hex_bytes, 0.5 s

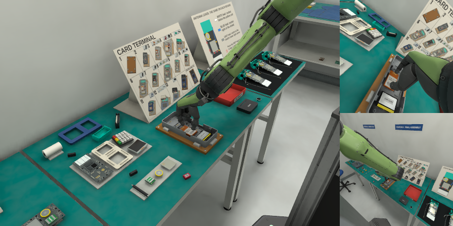R 65 574 754, 5 100 -4, -78 7 62, 18, tips 15 24 125, 15 69 125, 7 43 74, -10 40 66. Base. Camera 1443, 0 57 82, 100 0 0

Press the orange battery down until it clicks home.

8037F481C80D7FF801E888058548008067A67FE7F48007FE8077FE80C800800800
